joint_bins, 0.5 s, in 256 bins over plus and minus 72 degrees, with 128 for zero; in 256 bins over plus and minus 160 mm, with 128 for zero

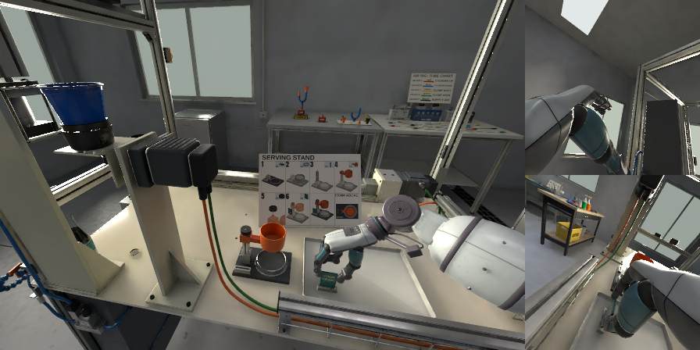R joints 89 47 -67 96 112 -65 -51, 677 -99 71, -14 18 -97, 2 98 18, 22, tips 22 28 153, 22 88 154, 8 54 80. L joints 139 119 -40 135 -124 73 -98, 294 619 769, 93 27 -25, 0 -68 -73, 119, tips 21 14 152, 30 -130 154, 6 -130 154. Torso joints 426. Base. Head 10 27. Camera 230 16 599, 88 15 -45, 17 -98 0

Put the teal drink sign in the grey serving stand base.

126 128 130 141 120 145 128 18 128 128 128 128 128 128 128 129 127 128 128 128 128 128 128 128 255 128 128 128 128 128 128 128 128 128 129 128 128 128 128 128
